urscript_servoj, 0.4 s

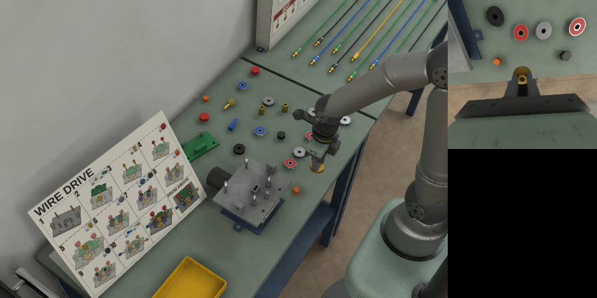R joints 18 6 11 140 -3 34 -4, 347 -42 83, 0 -1 -100, -1 -100 1, 18. Torso joints 481. Base. Camera 46 836 1249, 37 -51 -78, -82 -57 -1
servoj([0.3198, 0.1080, 0.1950, 2.4456, -0.0464, 0.5894, -0.0758])
rq_move(212)
set_torso([0.481])
set_base([0.000, 0.000, 0.0000])

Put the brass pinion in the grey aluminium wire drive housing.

servoj([0.1538, 0.0454, 0.3155, 2.2879, -0.0220, 0.8130, 0.1871])
rq_move(255)
